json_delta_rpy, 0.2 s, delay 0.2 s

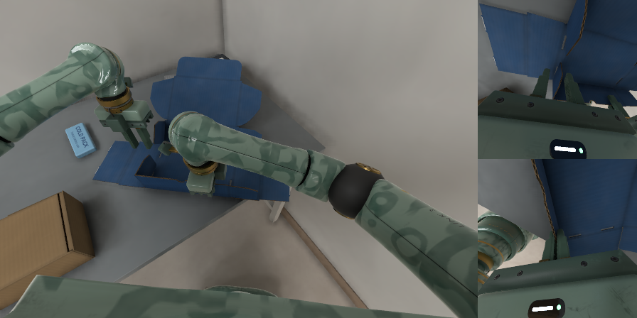R 379 99 60, 4 -2 -100, 100 -3 4, 3. L 473 300 97, -13 -8 -99, -3 -100 9, 30. Base. Camera 142 8 544, 56 5 -83, 9 -100 0

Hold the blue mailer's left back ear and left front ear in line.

{"right": {"grip": 0.00}, "left": {"position": {"x": 10.5, "y": -2.5, "z": -30.0}, "rotation": {"roll": 1.2, "pitch": 5.3, "yaw": 0.0}}}
